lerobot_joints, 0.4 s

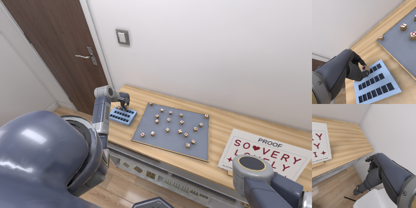R joints -13 59 71 127 -43 -99 -45, 334 -444 257, 0 0 -100, 68 -73 0, 72, tips 15 -12 123, 15 106 124, 6 44 75, -10 40 66, -22 39 60. L joints 66 28 -28 81 29 -72 -26, 469 503 78, 0 0 -100, -98 -19 0, 5, tips 15 -33 125, 16 -61 126, 7 -44 65, -10 -41 57, -22 -41 52. Torso joints 639. Base. Head 32 47. Camera 101 43 700, 58 36 -73, 53 -85 0
{"right_j1.pos": -13.2, "right_j2.pos": 58.6, "right_j3.pos": 70.9, "right_j4.pos": 127.3, "right_j5.pos": -42.5, "right_j6.pos": -98.8, "right_j7.pos": -45.5, "right_grip.pos": 75, "right_thumb_x.pos": 15.1, "right_thumb_y.pos": -12.3, "right_thumb_z.pos": 123.0, "right_index_x.pos": 15.3, "right_index_y.pos": 105.5, "right_index_z.pos": 123.8, "right_middle_x.pos": 6.0, "right_middle_y.pos": 43.8, "right_middle_z.pos": 74.6, "right_ring_x.pos": -9.8, "right_ring_y.pos": 40.4, "right_ring_z.pos": 66.3, "right_little_x.pos": -21.7, "right_little_y.pos": 39.1, "right_little_z.pos": 60.1, "left_j1.pos": 65.7, "left_j2.pos": 28.1, "left_j3.pos": -27.9, "left_j4.pos": 80.6, "left_j5.pos": 29.4, "left_j6.pos": -72.0, "left_j7.pos": -26.4, "left_grip.pos": 5, "left_thumb_x.pos": 15.0, "left_thumb_y.pos": -32.5, "left_thumb_z.pos": 124.8, "left_index_x.pos": 15.7, "left_index_y.pos": -60.8, "left_index_z.pos": 125.8, "left_middle_x.pos": 6.8, "left_middle_y.pos": -44.1, "left_middle_z.pos": 65.0, "left_ring_x.pos": -10.4, "left_ring_y.pos": -41.4, "left_ring_z.pos": 57.4, "left_little_x.pos": -21.7, "left_little_y.pos": -41.2, "left_little_z.pos": 52.2, "t1.pos": 639.5, "forward.pos": 0.0, "left.pos": 0.0, "turn_left.pos": 0.0, "pan.pos": 32.1, "tilt.pos": 47.1}

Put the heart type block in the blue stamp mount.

{"right_j1.pos": -13.2, "right_j2.pos": 58.6, "right_j3.pos": 70.9, "right_j4.pos": 127.3, "right_j5.pos": -42.5, "right_j6.pos": -98.8, "right_j7.pos": -45.5, "right_grip.pos": 75, "right_thumb_x.pos": 14.9, "right_thumb_y.pos": -12.0, "right_thumb_z.pos": 123.1, "right_index_x.pos": 15.6, "right_index_y.pos": 105.6, "right_index_z.pos": 124.2, "right_middle_x.pos": 6.0, "right_middle_y.pos": 43.9, "right_middle_z.pos": 74.7, "right_ring_x.pos": -9.8, "right_ring_y.pos": 40.6, "right_ring_z.pos": 66.5, "right_little_x.pos": -21.3, "right_little_y.pos": 39.8, "right_little_z.pos": 60.8, "left_j1.pos": 65.5, "left_j2.pos": 26.8, "left_j3.pos": -27.8, "left_j4.pos": 79.0, "left_j5.pos": 28.9, "left_j6.pos": -69.4, "left_j7.pos": -27.2, "left_grip.pos": 0, "left_thumb_x.pos": 15.9, "left_thumb_y.pos": -41.8, "left_thumb_z.pos": 122.6, "left_index_x.pos": 16.5, "left_index_y.pos": -51.9, "left_index_z.pos": 123.9, "left_middle_x.pos": 6.7, "left_middle_y.pos": -44.1, "left_middle_z.pos": 64.9, "left_ring_x.pos": -10.6, "left_ring_y.pos": -41.6, "left_ring_z.pos": 57.2, "left_little_x.pos": -21.3, "left_little_y.pos": -41.2, "left_little_z.pos": 52.1, "t1.pos": 639.5, "forward.pos": 0.0, "left.pos": 0.0, "turn_left.pos": 0.0, "pan.pos": 32.0, "tilt.pos": 47.1}
